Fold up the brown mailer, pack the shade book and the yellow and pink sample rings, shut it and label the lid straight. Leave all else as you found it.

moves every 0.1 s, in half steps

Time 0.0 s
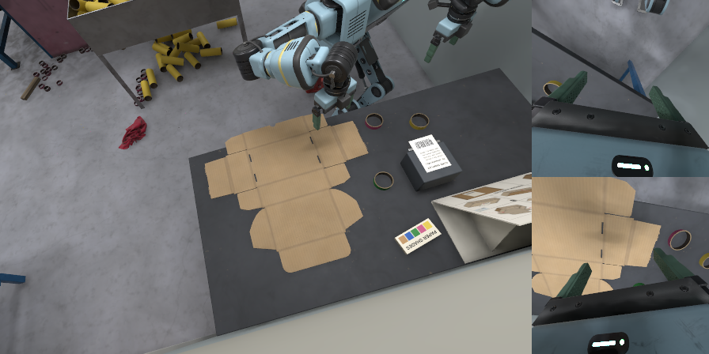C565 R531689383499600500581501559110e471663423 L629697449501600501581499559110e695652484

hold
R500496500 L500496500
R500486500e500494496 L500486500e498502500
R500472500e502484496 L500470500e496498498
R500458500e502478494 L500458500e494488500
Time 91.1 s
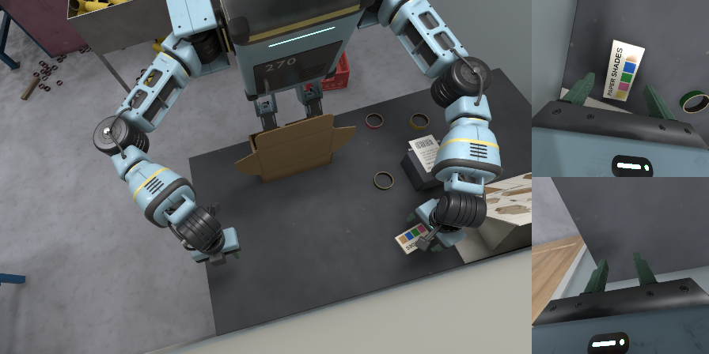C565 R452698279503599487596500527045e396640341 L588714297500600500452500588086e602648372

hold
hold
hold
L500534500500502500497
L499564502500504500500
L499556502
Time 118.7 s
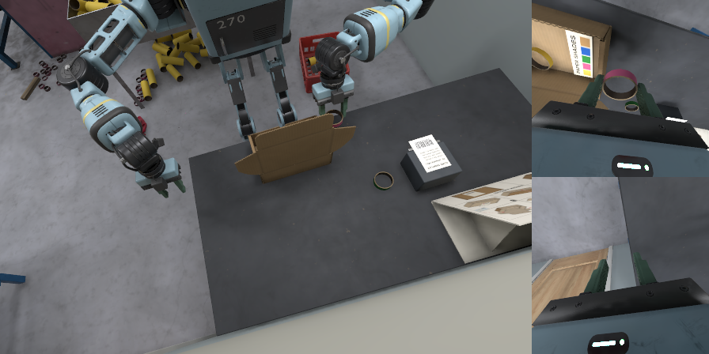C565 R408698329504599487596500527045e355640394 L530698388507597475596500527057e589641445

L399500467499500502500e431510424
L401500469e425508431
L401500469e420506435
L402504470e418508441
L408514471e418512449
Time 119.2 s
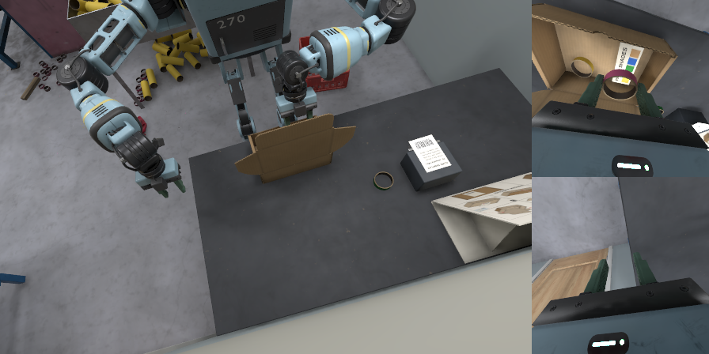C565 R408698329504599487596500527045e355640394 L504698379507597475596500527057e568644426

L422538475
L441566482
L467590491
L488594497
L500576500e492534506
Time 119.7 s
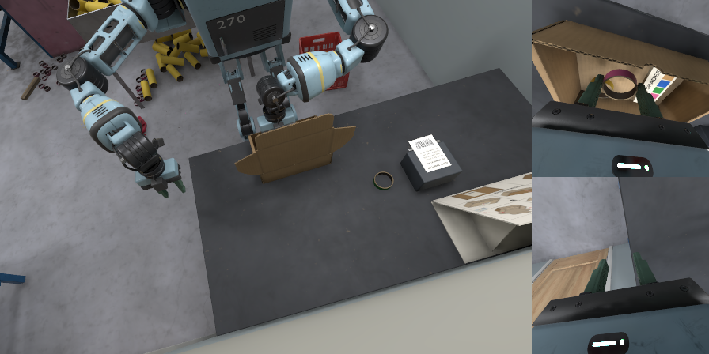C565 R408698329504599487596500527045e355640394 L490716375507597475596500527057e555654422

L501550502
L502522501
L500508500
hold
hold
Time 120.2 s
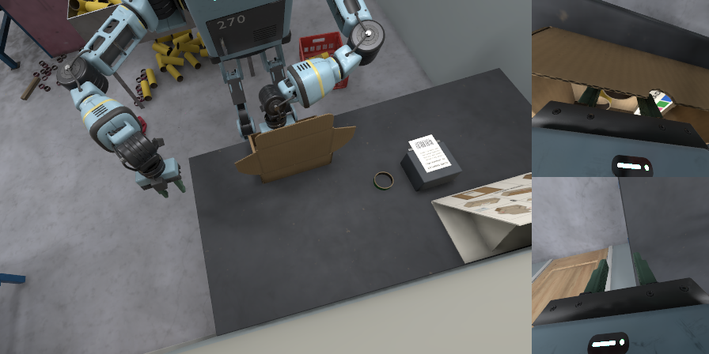C565 R408698329504599487596500527045e355640394 L490723375507597475596500527057e554657422

hold
hold
hold
L500500500500500500514
hold
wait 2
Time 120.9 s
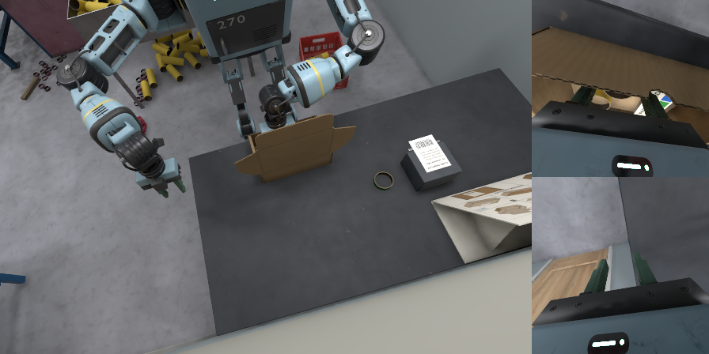C565 R408698329504599487596500527045e355640394 L490723375507597475596500527071e554657422

L500474500
L500430500
L502396501
L504390501e513440489
L516394502504508499497e520436495
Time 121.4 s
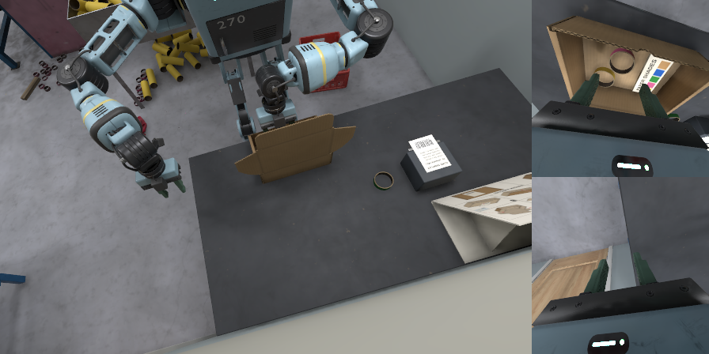C565 R408698329504599487596500527045e355640394 L491701375507597475596500526071e557648421

L530398504508522500500e534440505
L542400505510530501497
L548404505511532499500
L550400505511532499497
L550402507510532501500
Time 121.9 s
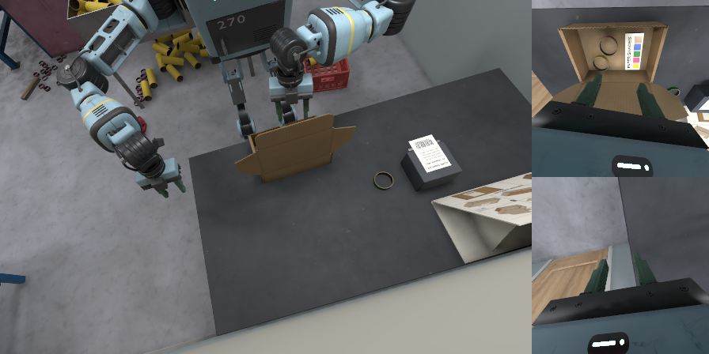C565 R408698329504599487596500527045e355640394 L503674377501598483600499499062e567633424

L549404503510532501497
L546408498510534501500e521450516
L536416483509534498497
L523424461506534493500
L506438438503536490497e452450477
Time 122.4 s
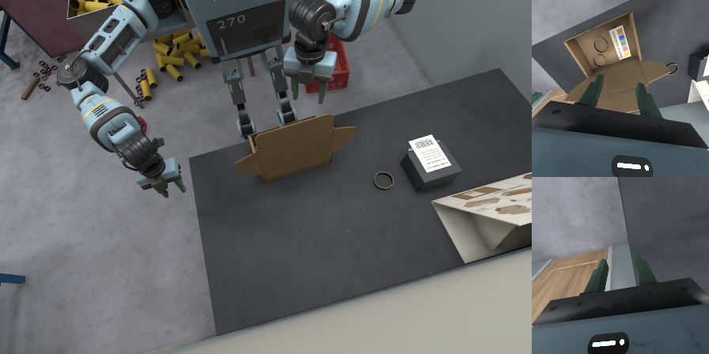C565 R408698329504599487596500527045e355640394 L512651371499600490594498467053e569620426

L495446418501536488500e428444468
L495464410499528489497
L507490411498516493500
L515508427499506498497
L512508456
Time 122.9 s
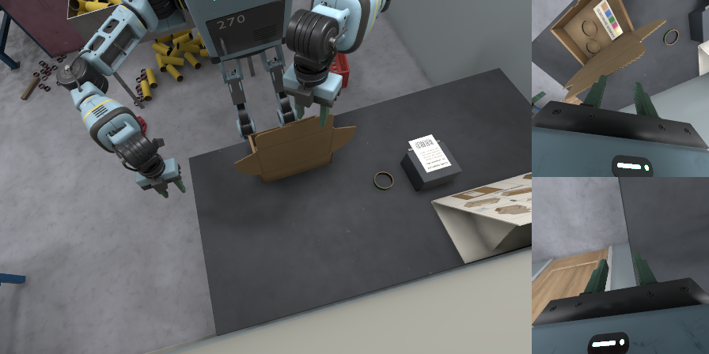C565 R408698329504599487596500527045e355640394 L513645350502600491587494451047e551612418

L506504479498500499497
hold
L501502498498500499497
hold
L500502500500498500497
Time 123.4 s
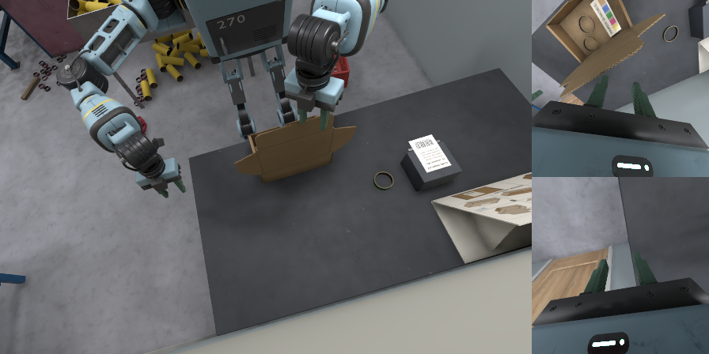C565 R408698329504599487596500527045e355640394 L514646348502599490587493451038e549612418

hold
L500500500500500500497
L500500500
L500500500500500500497
L499508502500500500495
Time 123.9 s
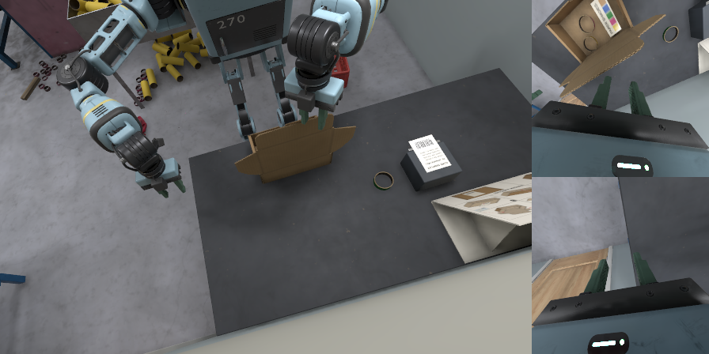C565 R408698329504599487596500527045e355640394 L514646348502599490587493451030e549612418

L498520506
L497524510
L496516515
L495508519
L495506519
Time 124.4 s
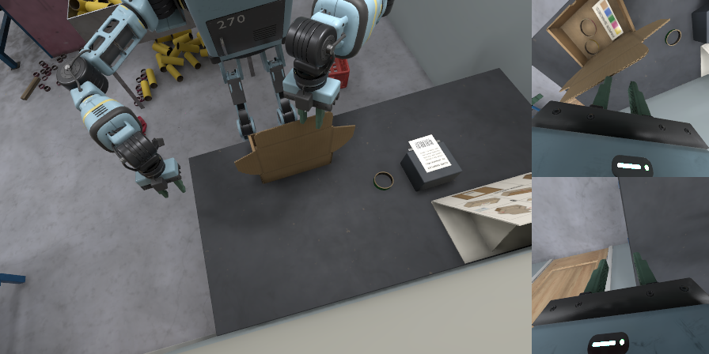C565 R408698329504599487596500527045e355640394 L513650352502599490587493451030e553615418

L492508521501508498504
L491510525501524496500
L491516525503536497510e517504507
L492522523505540497500
L491532518505542497516
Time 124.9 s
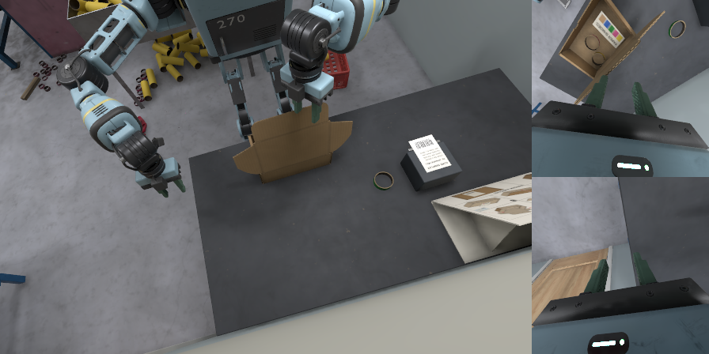C565 R408698330504599487596500527045e355640394 L510651359502600491571493430050e557616420

L494542513505544495500
L490554506505546495518
L492564498507548498500
L489562493506546500512
L490556491506542500500
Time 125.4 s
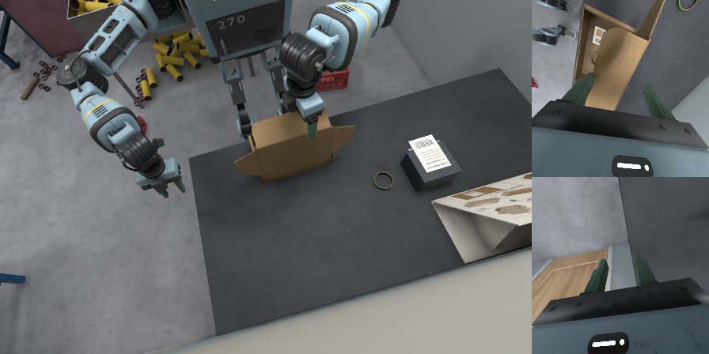C565 R408698329504599487596500527045e355640394 L508663360500600499536499407086e556622419

L491552494506530500490
L496550499504514501500
L500544500502504501471e504516501
L501540502
L501536498498500499480
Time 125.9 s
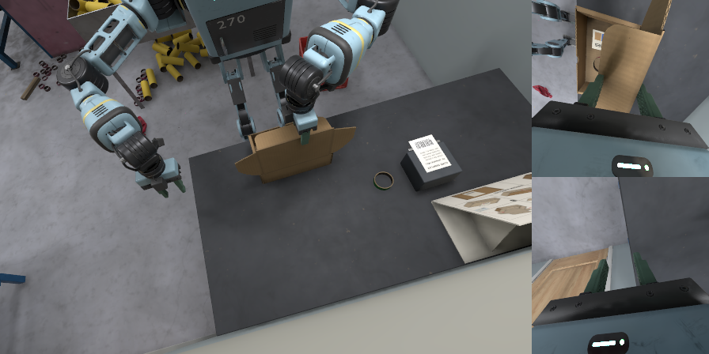C565 R408698329504599487596500527045e355640394 L507674360499600502527502404051e555628418

L502538494
L503536488500500500483
L504532485
L504524486
hold
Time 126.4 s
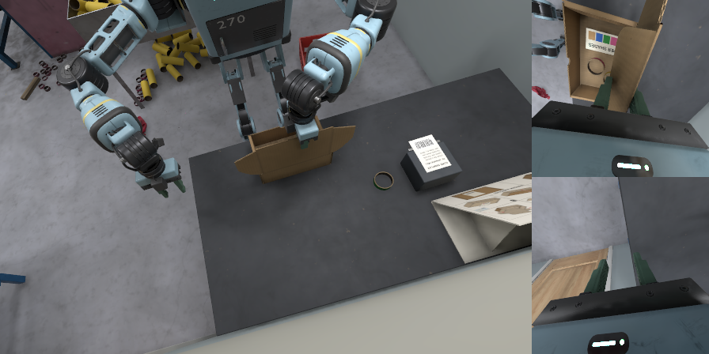C565 R408698329504599487596500527045e355640394 L507681358499600502527502404028e554631417

hold
L502504499
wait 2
L498502506
L496500514500500500518
L496498515
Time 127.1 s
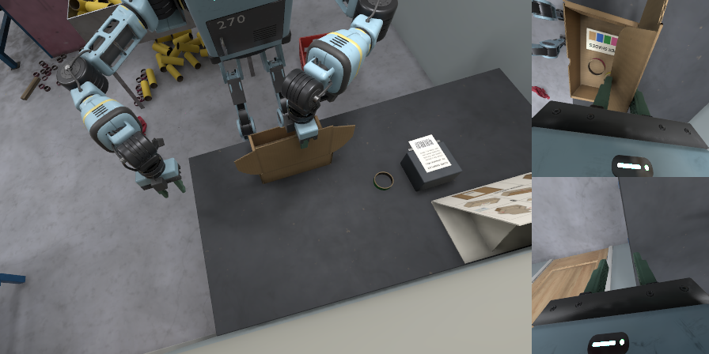C565 R408698329504599487596500527045e355640394 L507681359499600502527502404030e555632418

R507496504500500500487 L496496514500500500534
R540480515505500495500 L497498512
R576462526510500492481 L497498510500500500523
R594454535513498491500 L497498512
R597452538515498491489 L497496512500500500522
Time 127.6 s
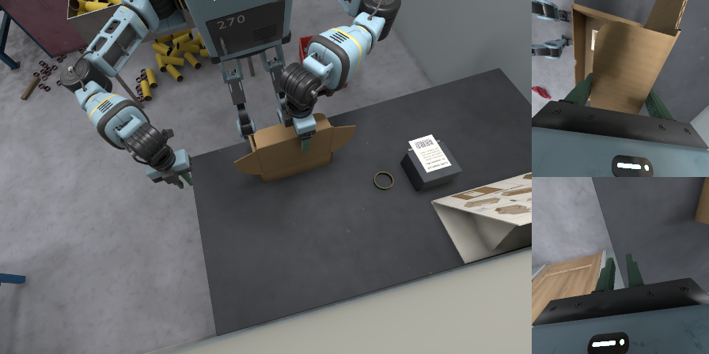C565 R421691334508599493596494527021e360639391 L506680362499600502527502404082e557632419

R596452538515498491500e548486474 L497496512
R592452535513498491497e548482475 L497488510
R584456526509490488500e542486480 L501456498
R572462517502476484508 L507422487499500502492
R550472507491456479500 L522418487498500506500
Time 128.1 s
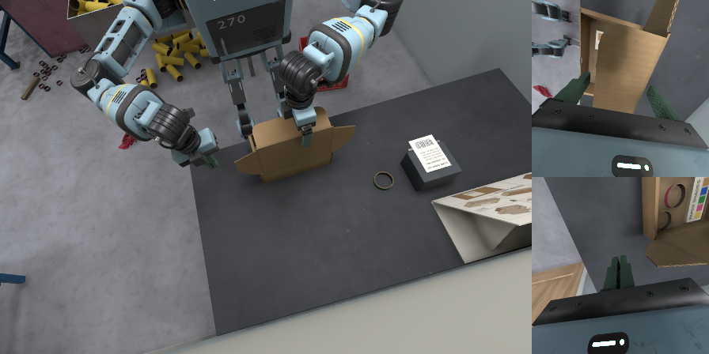C565 R444679342519598503592482535009e372635385 L506670363499600502527502404096e557627419

R531484500481438476507 L544440497497500510481e535472517
R522488495476430473500 L571468506495500517500e571494537
R522488494474428472507 L590488513493500525484e591516553
R522488495474428472500 L599498518493498527500e593528562
R520486495474428472506 L597498517493498527484e584526566
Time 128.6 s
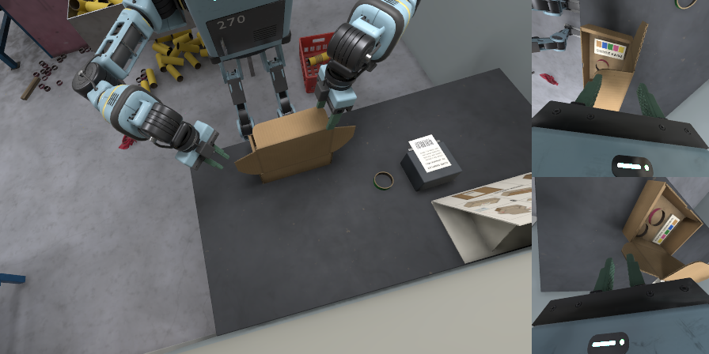C565 R452675341541591502547477585023e369639386 L525662365482598497527502404062e575627429

R518486496476428473500 L591504516493500527500e572528565
R519486497476428473507 L582512509492500531488
R518486496476432475500 L565532497489500543500
R515490498479440478500 L547550486487498548500
R511494499486460484500 L528540487488498536500
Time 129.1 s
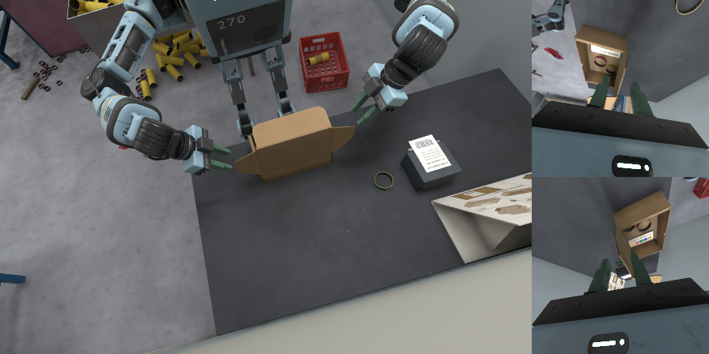C565 R456671341556581515482494598036e373643386 L545668366449585488527502404036e590639445

R506496500492480492500 L512520493493498519500
R500498500497492497500 L503506497498500508500
hold
hold
hold
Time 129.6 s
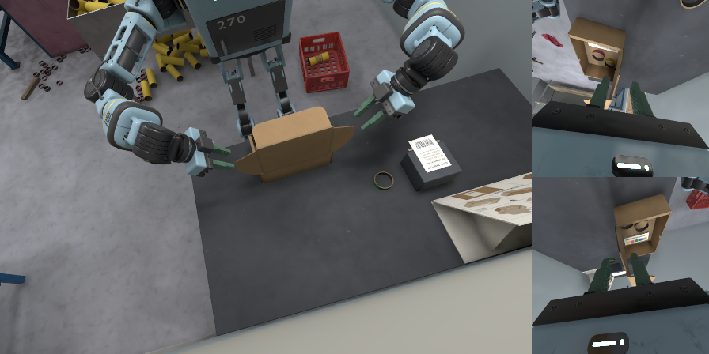C565 R457671340558580518473498596036e374644385 L546670365442580486527502404036e591642447

hold
R511518505498500499495e500502500 L486518498498500499495
R524536511498500499490 L472536495498500499489
R530544512498502499500 L469544494498500499500
R528538510498502499474 L473538493498500499475
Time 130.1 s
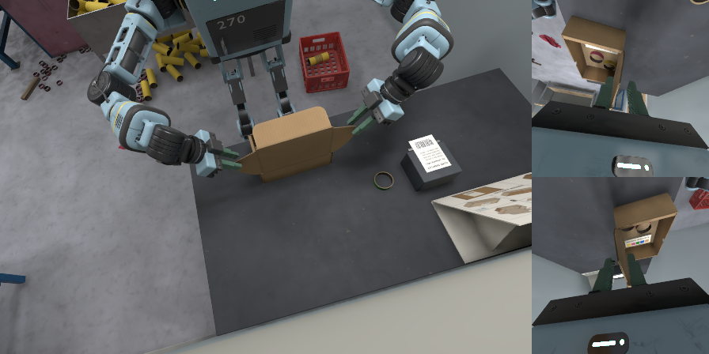C565 R462678342558580516474499596019e375646385 L541678364442580484527501404018e590646446

R517522507498500499500 L482524497
R506508502
R502502501
R501502502500504500500 L498500501500496500500
R500502508500522500500 L496500507500478500500e518494525
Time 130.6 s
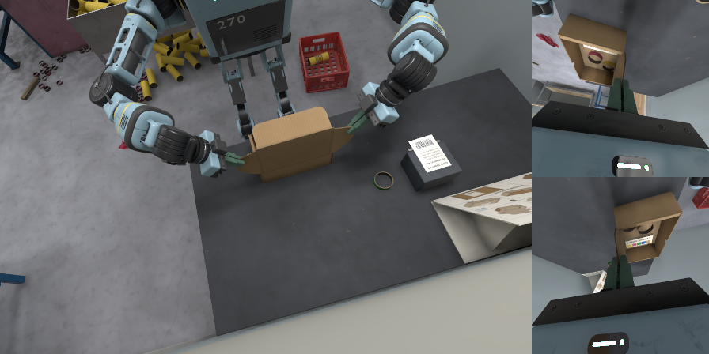C565 R463680343559580514477500597002e375648386 L540679364443580482530500404002e589647447

R499502518500542500500 L494500515500458500500
R500502525498556499500 L488500522498444499500
R501504529498562499500 L486500523498438499500
R504506530500564500500 L482502522498436499500
R507506529500564500500e489524511 L480502520498436501500e512508524
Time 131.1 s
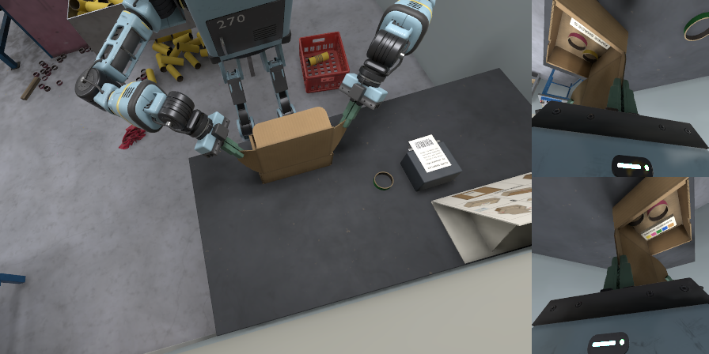C565 R464680350558579480530502595002e362648392 L536680370461579453575497434002e597646459

R509508529498566499500e513554507 L476504519498434501500e496536507
R513510528498568499500e532558502 L475504518498434501500e477564492
R516512527497570497500e550546492 L474506514495430503500e465562474
R520514526495574495500 L470508511493426504500e455552453
R522514525494580492500 L466508510490422506500
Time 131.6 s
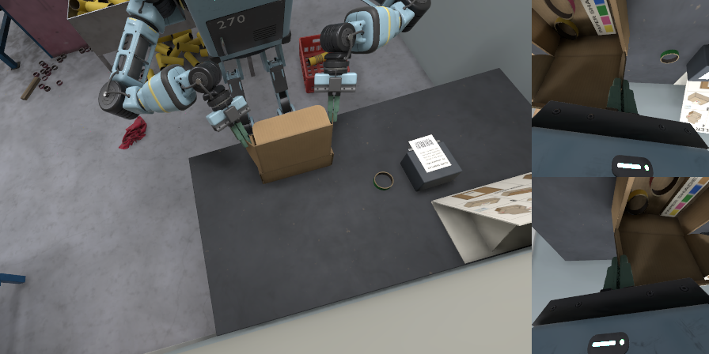C565 R468680358536573443582503556002e371661391 L528680375499574432600497495002e591659456

R525516523494584490500 L465510505490418508500
R521520522489574487500 L469514506484428506500
R506526524476542488500 L479520517473460501500
R493534527466514489500 L489528526465488493500e496532524
R487538526461504490500e475542533 L494532530461498490500e511530538
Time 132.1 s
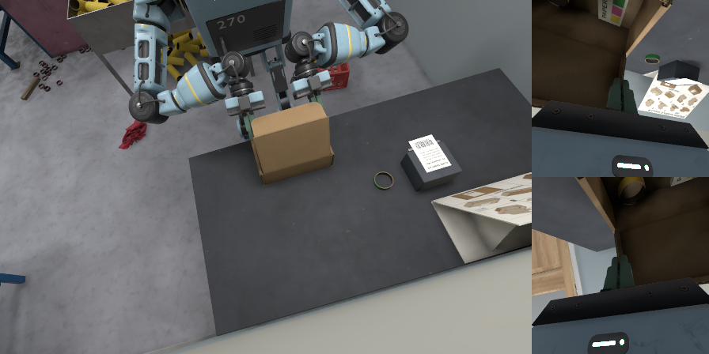C565 R471685365518553417598497520002e389672392 L522685379527553420594503534002e578671447

R487540526459502489500e475544533 L497534528460500487500
R486544523457498491500e471536532 L497538526459502485500
R485544519456496493500e470528529 L500538525459506483500
R486542515460496496500e477522525 L503538521463506484500
R487536511465496499500 L502532515469506485500
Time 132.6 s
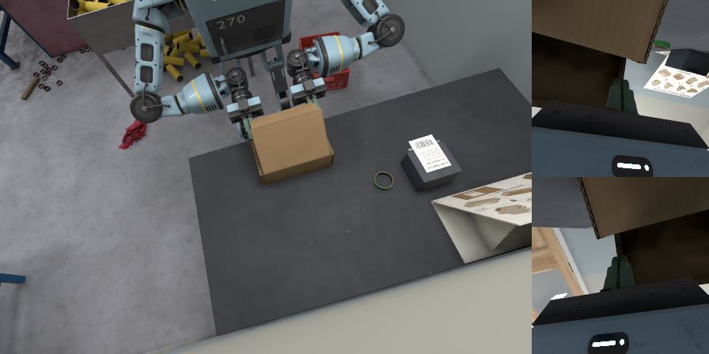C565 R469694371526516405597498526002e382680399 L521695386527516405596502528002e580679458

R490524506479498501500 L502520509480504490500
R493514502490500499500 L503508503491500496500
L502502501
hold
L502500499
hold
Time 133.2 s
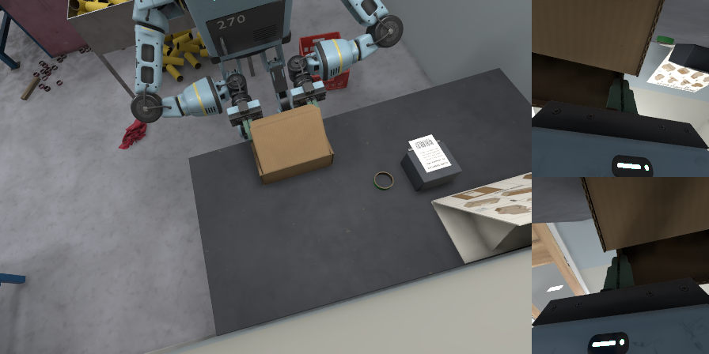C565 R468696372528508404596500528002e380682401 L521697386526509404597500526002e580681460

R496504499499502502518
hold
hold
hold
R496498514
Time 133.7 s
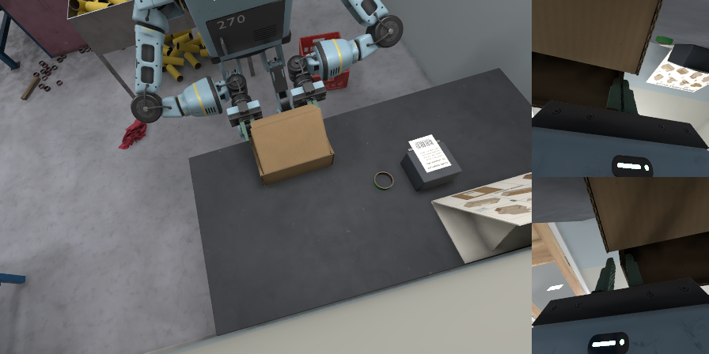C565 R467697372527508404596500527020e380682401 L521697386527509404596500527002e580681460

R486496554
R467494570502502501505e478530536
R438490537e437514543
R422488490501498504506e406474525
R434486453507488514500e400430496
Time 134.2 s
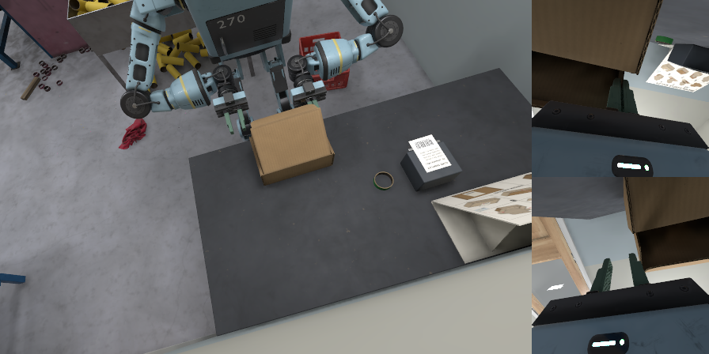C565 R454694379528511405596503528031e368683409 L521696386527509404596500527002e580681460

R454484430514478524507e408402480
R473480416520470534500e417386478
R487480424525464540507e433384480
R498478452526462542500
R506482479528462543508
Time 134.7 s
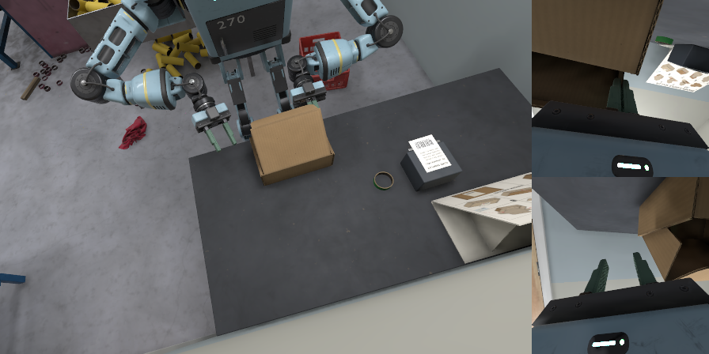C565 R449689362546542421578525558051e349655403 L521697386527509404596500527002e580681460

R511484497528462543500
R511488505528460543500
R510490509527460545507
R509488513527460545500e527430470
R512486516528460543500e536430466
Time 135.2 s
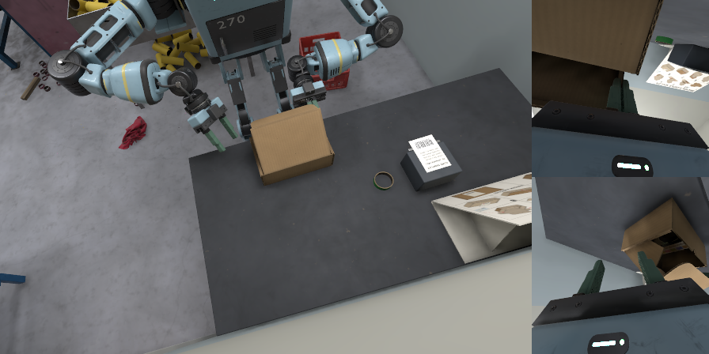C565 R452686364545576453538531587060e350636397 L521696386527509404596500527002e580681460

R510486517529460547508e547448463
R509484521532454552500e563462459
R510480523535450555507
R510480523537448557500
R522480525532454552503
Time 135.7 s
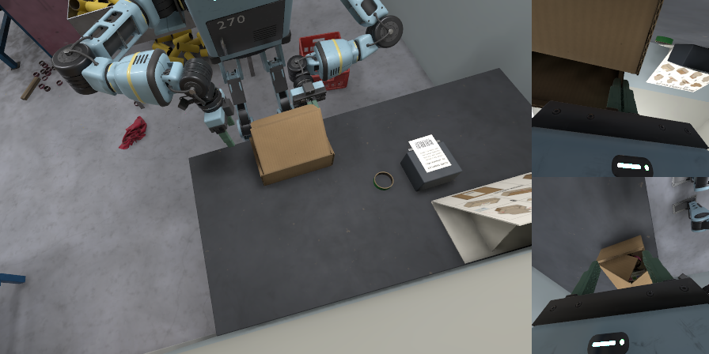C565 R454681369512599493486509599078e369623386 L521696386527509404596500527002e580681460

R545482524521468537500
R569488527511482520500
R588496527
R598502528e598494489
R601502527
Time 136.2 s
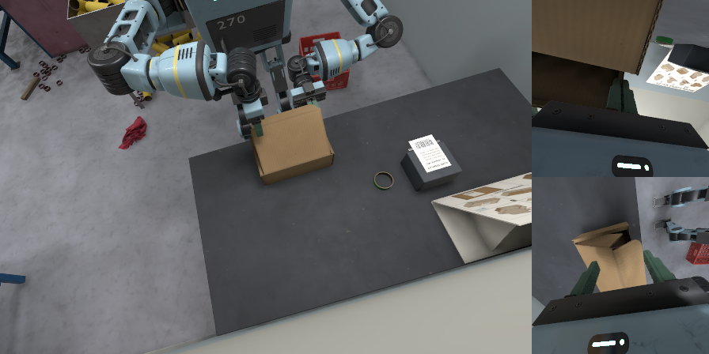C565 R476679376500600501474499597078e396619380 L521697386527509404596500527002e580681460

R597508526
R588522526500500500500
R570524518
R541516511
R517508505
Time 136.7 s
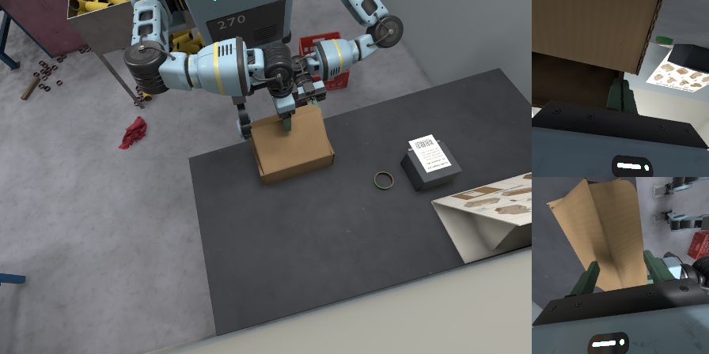C565 R494683380499600501474499597078e417622381 L522697386527509404596500527002e580681460

hold
hold
hold
R501516496494498498497e500500500 L500500500500500500518
R502532494490498497500e498504499 L498500506
R501524496492498498500 L492496537
